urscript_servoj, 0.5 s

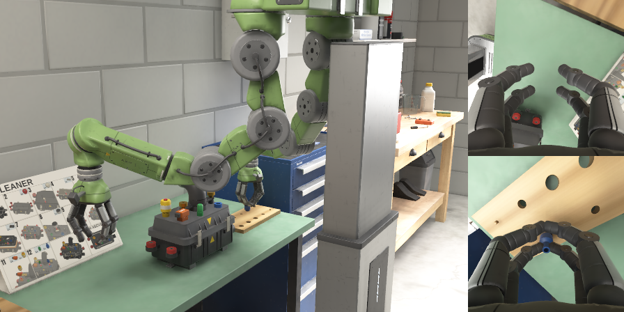R joints 28 12 17 58 147 105 58, 481 -411 832, 0 0 -100, 50 87 0, 0, tips 18 -6 143, 18 3 142, -18 10 145, -18 -10 145. L joints 32 -11 51 71 124 143 -71, 422 409 978, 0 0 -100, 95 31 0, 32, tips 18 24 146, 18 -24 147, -18 -24 147, -18 24 147. Torso joints 842. Base. Camera -581 1256 1480, 55 -80 -23, -83 -56 1
servoj([0.4914, 0.2083, 0.3029, 1.0140, 2.5600, 1.8407, 1.0198]) # right
rq_move(255) # right
set_thumb([0.018, -0.006, 0.143]) # right
set_index([0.018, 0.003, 0.142]) # right
set_middle([-0.018, 0.010, 0.145]) # right
set_ring([-0.018, -0.010, 0.145]) # right
servoj([0.5603, -0.1967, 0.8901, 1.2352, 2.1611, 2.5012, -1.2329]) # left
rq_move(190) # left
set_thumb([0.018, 0.024, 0.146]) # left
set_index([0.018, -0.024, 0.147]) # left
set_middle([-0.018, -0.024, 0.147]) # left
set_ring([-0.018, 0.024, 0.147]) # left
set_torso([0.842])
set_base([0.000, 0.000, 0.0000])

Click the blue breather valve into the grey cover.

servoj([0.4913, 0.1814, 0.3464, 1.0504, 2.5230, 1.9151, 0.9830]) # right
rq_move(243) # right
set_thumb([0.018, -0.014, 0.145]) # right
set_index([0.018, 0.012, 0.145]) # right
set_middle([-0.018, 0.008, 0.145]) # right
set_ring([-0.018, -0.008, 0.145]) # right
set_middle([-0.018, -0.025, 0.147]) # left
set_ring([-0.018, 0.025, 0.146]) # left
set_base([0.000, 0.000, -0.0003])
